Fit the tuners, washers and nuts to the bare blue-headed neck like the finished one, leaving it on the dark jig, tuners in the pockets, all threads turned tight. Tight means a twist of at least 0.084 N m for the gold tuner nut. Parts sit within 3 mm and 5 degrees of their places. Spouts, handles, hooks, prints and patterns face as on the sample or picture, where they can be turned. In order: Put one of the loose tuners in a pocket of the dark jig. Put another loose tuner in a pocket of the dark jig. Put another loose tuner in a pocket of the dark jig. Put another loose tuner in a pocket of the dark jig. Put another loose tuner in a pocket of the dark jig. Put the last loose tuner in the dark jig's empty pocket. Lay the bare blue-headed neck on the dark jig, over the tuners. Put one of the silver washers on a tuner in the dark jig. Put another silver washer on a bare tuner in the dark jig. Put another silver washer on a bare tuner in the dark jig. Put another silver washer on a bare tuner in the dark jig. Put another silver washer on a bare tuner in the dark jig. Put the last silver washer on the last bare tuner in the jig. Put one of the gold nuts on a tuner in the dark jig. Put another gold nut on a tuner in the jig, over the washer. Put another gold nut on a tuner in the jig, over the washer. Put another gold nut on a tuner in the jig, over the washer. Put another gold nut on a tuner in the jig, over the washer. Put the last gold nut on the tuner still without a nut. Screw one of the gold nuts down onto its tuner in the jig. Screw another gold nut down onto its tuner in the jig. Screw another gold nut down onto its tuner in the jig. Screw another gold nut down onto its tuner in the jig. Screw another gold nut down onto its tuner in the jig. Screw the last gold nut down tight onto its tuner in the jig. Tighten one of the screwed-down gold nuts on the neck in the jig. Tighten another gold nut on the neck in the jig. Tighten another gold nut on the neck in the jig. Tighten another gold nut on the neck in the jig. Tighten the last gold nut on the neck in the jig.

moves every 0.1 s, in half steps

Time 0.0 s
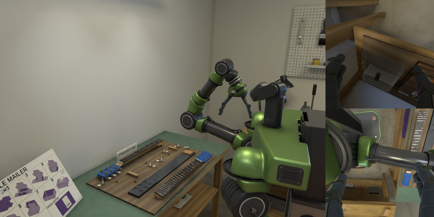C516 R591590547500600500410500543126t500425646i512574647m488574647e542608582 L499754398455588483582533454126t500575645i512426647m488426647e594712427

R501500498 L501500498
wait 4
R504498498
hold
hold
hold
L499498502t500499500i500501500m500501500
L487494518500508503500t500491500i500509500m500509500
L474490538499516504500t500488500i500512500m500512500
L464488566499528504500t500489500i500511500m500511500
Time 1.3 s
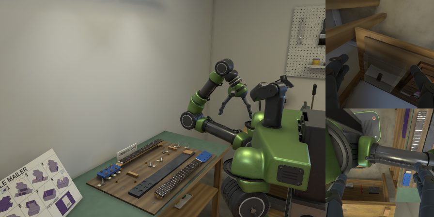C516 R591590547500600500410500543126t500425646i512574647m488574647e542608582 L497753400454587485580534451115t500567646i512434647m488434647e593712426

R501500498 L463490587499536504500t500489500i500511500m500511500
L472492606500542503500t500489500i500511500m500511500
L482498616502546501500t500489500i500511500m500511500
L499500620503548500500t500489500i500511500m500511500
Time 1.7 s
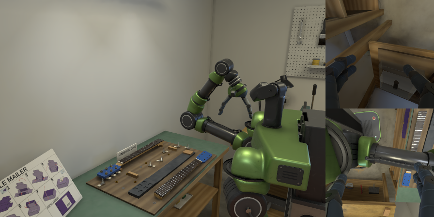C516 R591590547500600500410500543126t500425646i512574647m488574647e542608582 L492752416450587494568535436089t500554646i512448647m488448647e592712420

L501500498500500500500t500489500i500511500m500511500
L504498461t500489500i500511500m500511500
Lt500489500i500511500m500511500
Lt500489500i500512500m500512500
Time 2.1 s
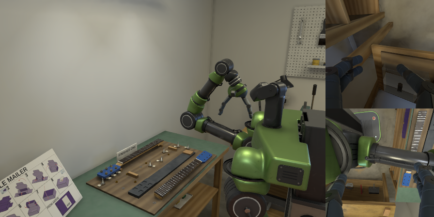C516 R591590547500600500410500543126t500425646i512574647m488574647e542608582 L492752416450587494568535435062t500540646i512461647m488461647e592712420

Lt500488500i500512500m500512500
Lt500488500i500512500m500512500
Lt500487500i500513500m500513500
Lt500487500i500513500m500513500
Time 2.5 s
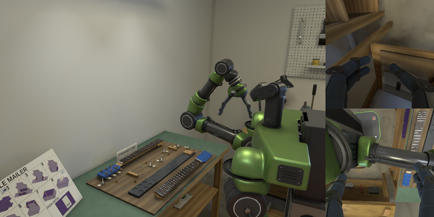C516 R591590547500600500410500543126t500425646i512574647m488574647e542608582 L492752416450587494568535436033t500525646i512475647m488475647e592712420

Lt500495499i500504499m500504499
Lt500498499i500502499m500502499
R501498498t500505500i500495500m500495500 L498498503500502500500t500495499i500504499m500504499
R500492500497500498500t500512500i500488500m500488500 L489494522500508503500t500487496i500510498m500510498
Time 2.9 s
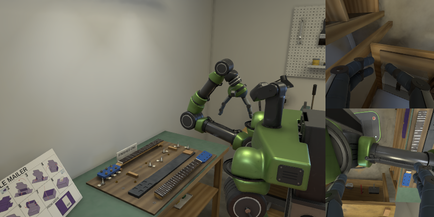C516 R591590547500600500410500543126t500426646i512572647m488572647e542608582 L492752416450587494568534436019t500518645i512482646m488482646e592712420

R497484500495500494500t500511500i500489500m500489500 L481488546501516506500t500481492i500515495m500515495
R495474504493500490500t500511499i500490499m500490499 L483488574501526506500t500499500i500501500m500501500
R492466507489500487500t500510499i500490499m500490499 L492490596502536504500t500509504i500495502m500495502
R490462510488500486500t500506501i500496501m500496501 L508498608500542500500t500511505
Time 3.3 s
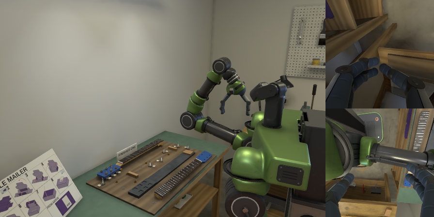C516 R590587548504600497410505543102t500440646i512559647m488559647e542608582 L489750423448586498562536430001t500508642i512490644m488490644e590713417

R489460512488500486500t500503500i500497500m500497500 L524504607500544497500
R489464509489500487500t500507500i500495500m500495500 L533510594500540497500
R490472507491500489500t500515500i500488500m500488500 L534510575501532496500
R495482504t500503500i500498500m500498500 L526508546
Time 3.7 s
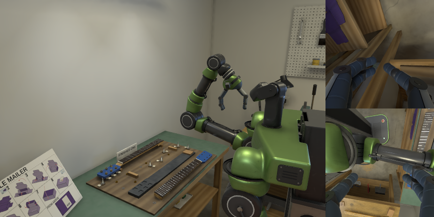C516 R588581550512599490411515542082t500451646i512550647m488550647e542608582 L493751441450586510543535417014t500516645i512485646m488485646e589712412

Rt500495500i500503500m500503500 L515504523501512498500
hold
R501498498 L502500501500502500500
L501498498
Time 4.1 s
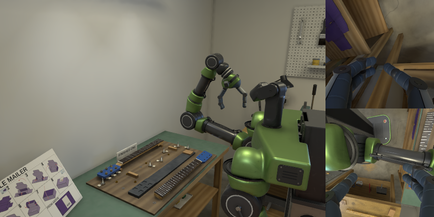C516 R588580550514598489411517542090t500446646i512553647m488553647e542609582 L495752444452587513539535415014t500516645i512485646m488485646e589712410

hold
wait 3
R505498496
hold
R505498496
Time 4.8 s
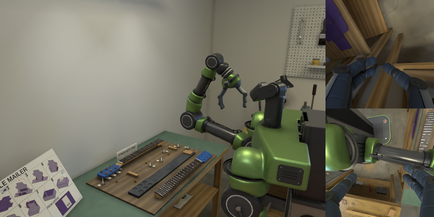C516 R588580550514598489411517542090t500446646i512553647m488553647e542608582 L495752444452587513539534415014t500516645i512485646m488485646e589712410

hold
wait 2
R502496497 L500498500
R502490497e498492499 L500492500e500492500
R502482497e498482499 L501482498e500482500
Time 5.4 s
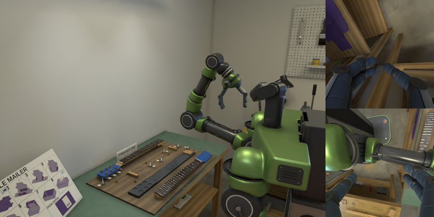C516 R588579550514598489411517542090t500446646i512553647m488553647e542608582 L495752444452587513539534415014t500516645i512485646m488485646e589712410

R501470498e500472500 L501470498e500470500
R501460498e500462500 L503460500e500458500
R501448498e500452500 L503448500e500450500
R502440497e500440500 L503438500e499444502
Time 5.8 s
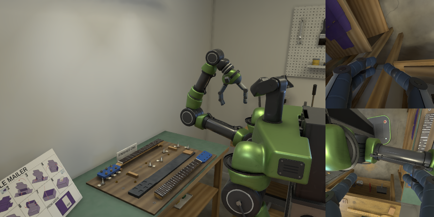C516 R588574550514598489411517542090t500446646i512553647m488553647e542602582 L495746444452587513539534415014t500516645i512485646m488485646e589706410

R502430497e501432498 L501430498e496444502
R504432498e501434498 L501432498e498444503
R503438500e500440500 L500438500e498444503
R503440500e500442500 L501440498e499444502
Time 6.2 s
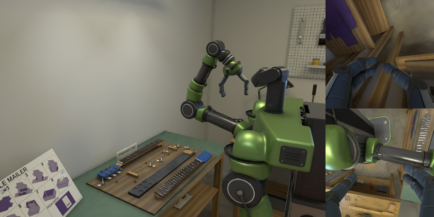C516 R588563550514598489411517542090t500446646i512553647m488553647e543592582 L495735444452587513539535415014t500516645i512485646m488485646e589698410

R501444498e498446499 L501442498e499444502
R501442498e498444499 L501442498e499444502
R502444497e498446499 L501444498e500444500
R502442497e500444500 L501442498e499444502
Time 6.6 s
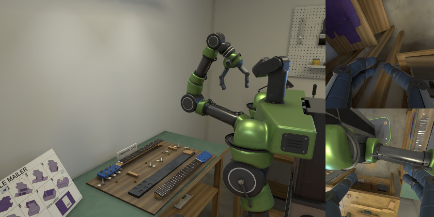C516 R588554550514598489411517542090t500446646i512553647m488553647e543583582 L495726444452587513539534415014t500516645i512485646m488485646e589689410

R502444497e500444500 L501444498e499444502
R501444498e500446500 L501444498e500444500
R501442498e500444500 L501442498e499444502
R501442498e500444500 L501444498e499444502
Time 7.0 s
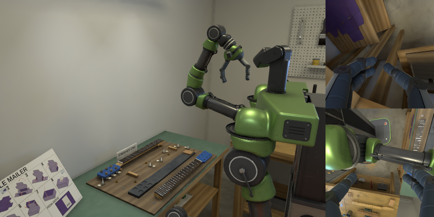C516 R588545550514598489411517542090t500446646i512553647m488553647e543574582 L495718444452587513539534415014t500516645i512485646m488485646e589680410

R504444498e500446500 L501444498e499444502
R504446498e500446500 L501446498e500444500
R504444498e500446500 L500444500e499444502
R501444498e498446499 L503444500e500444500
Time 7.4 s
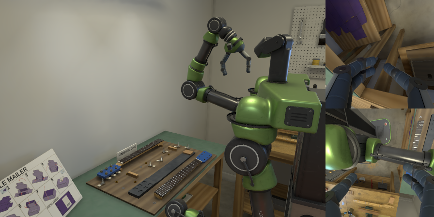C516 R588537550514598489411517542090t500446646i512553647m488553647e543565582 L495709444452587513539534415014t500516645i512485646m488485646e589671410

R501442498e498444499 L502442501e499444502
R502442497e498444499 L501442498e499444502
R502440497e498442499 L501440498e499444502
R502442497e500444500 L501442498e499444502
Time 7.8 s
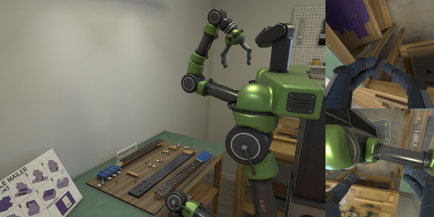C516 R588529550514598489411517542090t500446646i512553647m488553647e543556582 L495701444452587513539534415014t500516645i512485646m488485646e589662410

R502444497e500446500 L501444498e500444500
R502444497e500446500 L501444498e500444500
R503444500e500446500 L501444498e500444500
R503444500e500446500 L501444498e500444500
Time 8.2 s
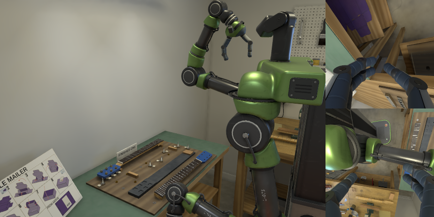C516 R588519550514598489411517542090t500446646i512553647m488553647e543547582 L495691444452587513539534415014t500516645i512485646m488485646e589653410

R503444500e500446500 L501444498e500444500
R502444497e498446499 L501446498e500444500
R502448497e498450499 L501450498e500444500
R502456497e497458500 L501456498e500444500
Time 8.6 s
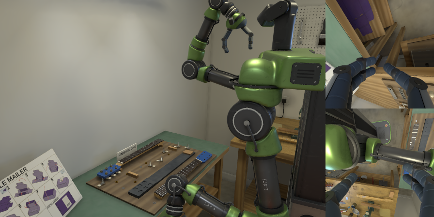C516 R588510550514598489411517542090t500446646i512553647m488553647e543539582 L495683444452587513539534415014t500516645i512485646m488485646e589644410

R502468497 L503466500e500456500
R502480497 L503478500e500472500
hold
hold
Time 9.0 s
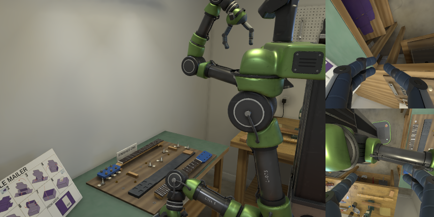C516 R588506550514598489411517542090t500446646i512553647m488553647e542535582 L495679444452587513539534415014t500516645i512485646m488485646e589639410

hold
hold
L480496517500516500500
L456494540498532499500
L418490571499546494500
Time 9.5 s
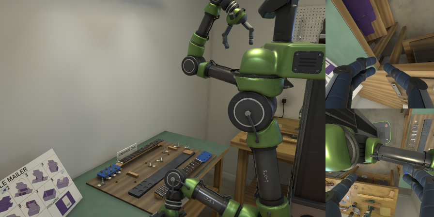C516 R588506550514598489411517542090t500446646i512553647m488553647e542535582 L493678447453587516534534412014t500516645i512485646m488485646e587639411

L388488599501550488500
L367486618504550481500
L358484626508546476500
L357482628512540474500
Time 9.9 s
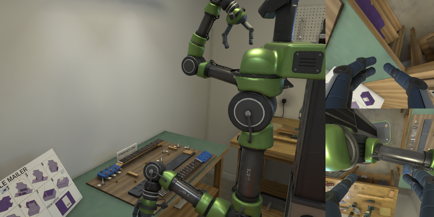C516 R588506550514598489411517542090t500446646i512553647m488553647e542535582 L474677464466590528513533407014t500516645i512485646m488485646e564642424

R504498498 L358482629514532473500
L359484628514520473500
L365486624513506472500
L388496602507486473500
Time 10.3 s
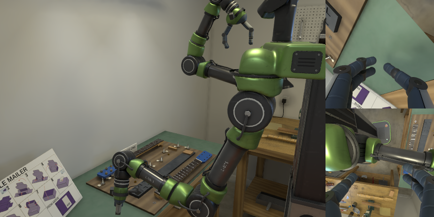C516 R588506550514598489411517542090t500446646i512553647m488553647e543534582 L452675484485591538505539408014t500516645i512485646m488485646e535635440

L421506574502470474500
L456510543499472482500
hold
hold
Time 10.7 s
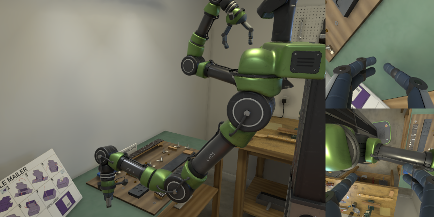C516 R588506550514598489411517542090t500446646i512553647m488553647e543534582 L441676494491593536522538410014t500516645i512485646m488485646e519626448

L501498498501496498500
hold
hold
hold
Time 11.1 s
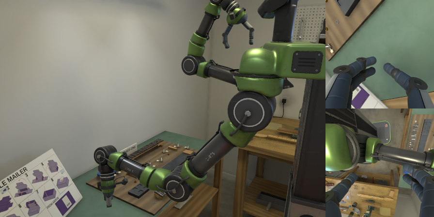C516 R588506550514598489411517542090t500446646i512553647m488553647e543534582 L442676494491593537523538410014t500516645i512485646m488485646e519625449

B501496499
B503490496
B505481493
B507474491
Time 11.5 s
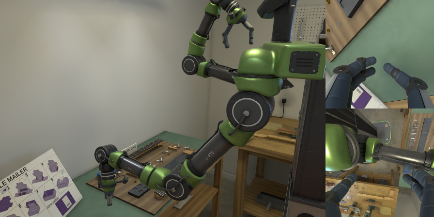C516 R589506552514598489411517543090t500446646i512553647m488553647e544534587 L442677499491592537523538410014t500516645i512485646m488485646e519625453

B508466489
B510459486
B512452483
B513447481
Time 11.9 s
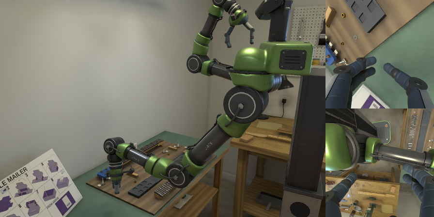C516 R596506570513598488413517547090t500446646i512553647m488553647e553534606 L447676522493593537519538409014t500516645i512485646m488485646e522625473

B514443480
B515439478
B516436477
B516433476
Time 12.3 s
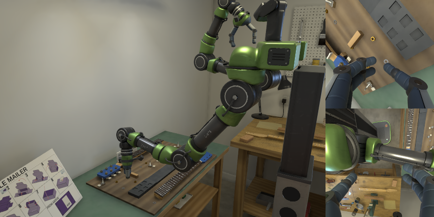C516 R608506596512598487416517552090t500446646i512553647m488553647e567534634 L457677557495593538513538408014t500516645i512485646m488485646e529625504

B516431476
B516430475
B516431476
B516433476
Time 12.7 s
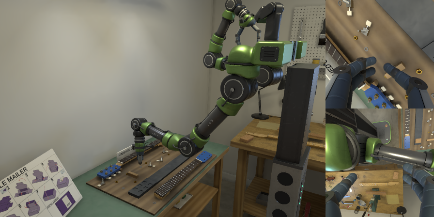C516 R625506625511598486420517558090t500446646i512553647m488553647e586534665 L471676597498593538507538408014t500516645i512485646m488485646e538625538

B516435477
B515438478
B514442479
B513447481
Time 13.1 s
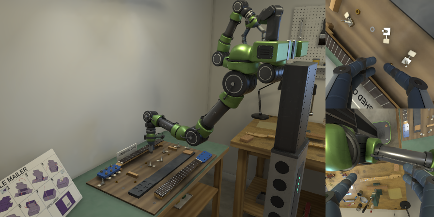C516 R641506650510598486424517563090t500446646i512553647m488553647e605534692 L485677631500593538501538407014t500516645i512485646m488485646e549625568

B512452483
B511458485
B509465487
B507472490
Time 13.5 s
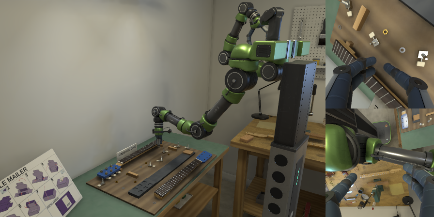C516 R653506667510598485427517566090t500446646i512553647m488553647e618534710 L497676655502593537497538407014t500516645i512485646m488485646e558625589

B505480493
B503487496
hold
hold
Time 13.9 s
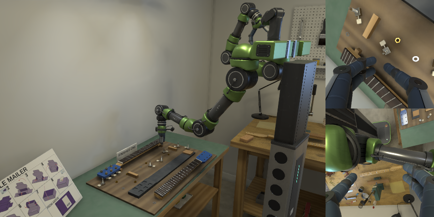C516 R658506672509598485428517567090t500446646i512553647m488553647e623534716 L501676663502593537495538407014t500516645i512485646m488485646e561625595

hold
hold
hold
hold
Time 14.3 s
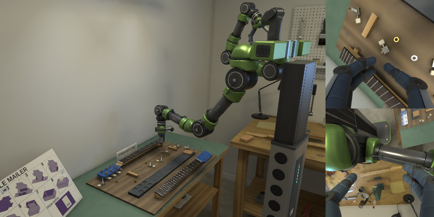C516 R657506671510598485428517567090t500446646i512553647m488553647e624534716 L500676662502593538496538408014t500516645i512485646m488485646e561625595

hold
hold
hold
hold
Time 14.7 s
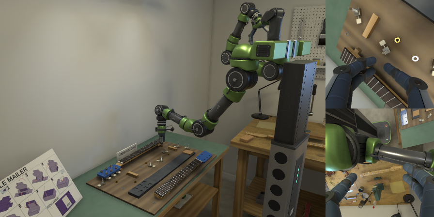C516 R657506671510598485428517567090t500446646i512553647m488553647e624534716 L501676662502593538495538407014t500516645i512485646m488485646e561625595

L500508503490500500500
L502518511480500500500
L504526518464500501500
L507528520456502503500
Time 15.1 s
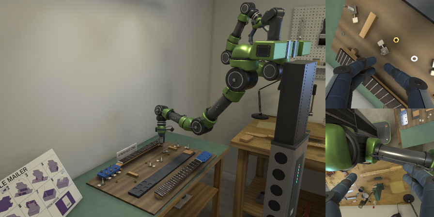C516 R657506671510598485428517567090t500446646i512553647m488553647e623534716 L501679663502595530495530405014t500516645i512485646m488485646e559622600

L511520515458504504500
L513510509465504504500
L510502503478502503500
hold
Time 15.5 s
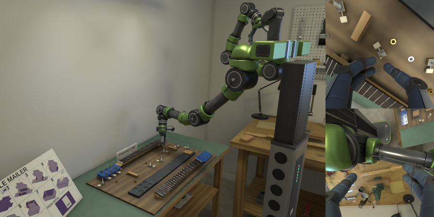C516 R657506672510598485428517567090t500446646i512553647m488553647e624534716 L502682665501600509493510401014t500516645i512485646m488485646e556614610

hold
hold
hold
hold
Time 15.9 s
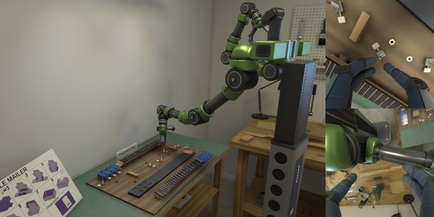C516 R657506671510598485428517567090t500446646i512553647m488553647e624534716 L502682665501600507494507400014t500516645i512485646m488485646e556613611

hold
hold
hold
L502498494
hold
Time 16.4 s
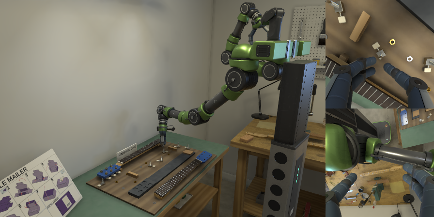C516 R657506671510598485428517567090t500446646i512553647m488553647e624534716 L502682665501600508494508400014t500516645i512485646m488485646e556613611

hold
hold
hold
L503516500
L503534502497502500500
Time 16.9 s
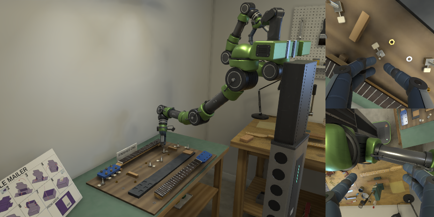C516 R657506671510598485428517567090t500446646i512553647m488553647e624534716 L502682665501600508494508400014t500516645i512485646m488485646e556613611

L505546504
L503548502
L503540500
L502528497
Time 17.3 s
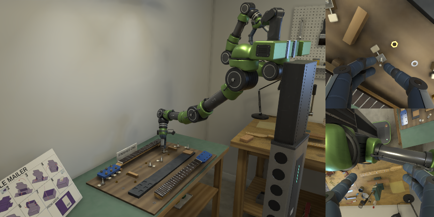C516 R657506671510598485428517567090t500446646i512553647m488553647e624534716 L503690666501600506493506400014t500516645i512485646m488485646e555609614

L501516496
hold
hold
hold
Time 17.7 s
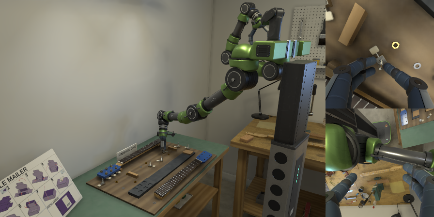C516 R657506671510598485428517567090t500446646i512553647m488553647e624534716 L503692666500600506493506400014t500516645i512485646m488485646e554608614

hold
Lt500495500i500504500m500504500
hold
Lt500495500i500504500m500504500
Lt500495500i500504500m500504500
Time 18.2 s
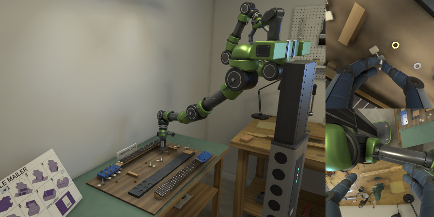C516 R657506671510598485428517567090t500446646i512553647m488553647e624534716 L502692666500600506493506400006t500511646i512488646m488488646e554608614

Lt500495500i500504500m500504500
Lt500495500i500504500m500504500
Lt500500499i500499500m500505500
Lt500498499i500502499m500500499
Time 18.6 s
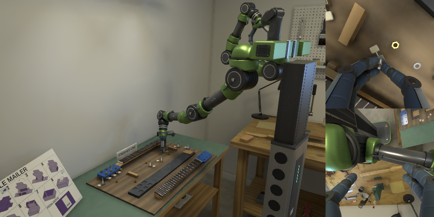C516 R657506671510598485428517567090t500446646i512553647m488553647e624534716 L503692666500600506493506400000t500508646i512489647m488494646e554608614

Lt500495498i500504498m500501499
Lt500493498i500506498m500502499
hold
Lt500496498i500506498
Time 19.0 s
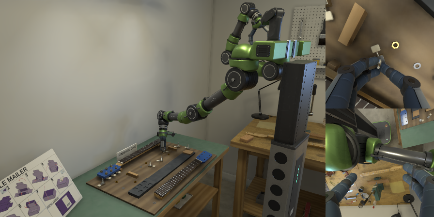C516 R657506671510598485428517567090t500446646i512553647m488553647e624534716 L503692666500600506493506400000t500506645i512489647m488495645e554608614

hold
Lt500498499i500503499m500500499
Lt500500501i500499500m500499500
Lt500501500i500498500m500498500
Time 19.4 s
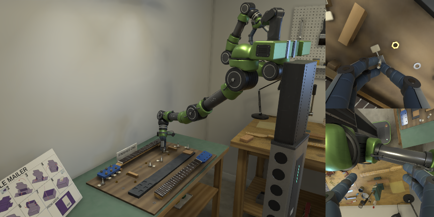C516 R657506671510598485428517567090t500446646i512553647m488553647e624534716 L503692666500600506493506400000t500507646i512488647m488494645e554608614

Lt500503500i500497500m500497501
Lt500504500i500496500m500495501
Lt500508500i500494500m500493501
Lt500507500i500498500
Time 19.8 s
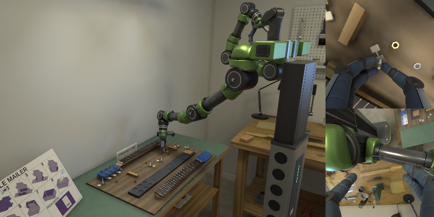C516 R657506671510598485428517567090t500446646i512553647m488553647e624534716 L503692666500600506493506400009t500513645i512484647m488489646e554608614

Lm500496500
hold
Lm500498500
L502492497
L502480497
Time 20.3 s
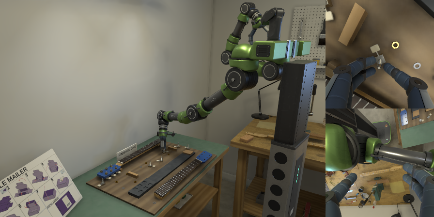C516 R657506671510598485428517567090t500446646i512553647m488553647e624534716 L503692666500600506493506400014t500516645i512484647m488485646e554608614

L502462497
L502442497i500501500
L502440497
L504458495
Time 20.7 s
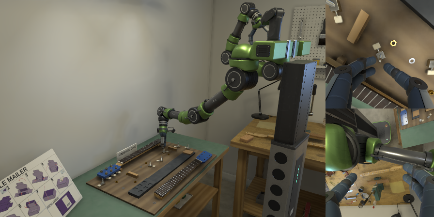C516 R657506671510598485428517567090t500446646i512553647m488553647e624534716 L503684666500600506493506400014t500516645i512485647m488485646e556611612

hold
hold
hold
hold
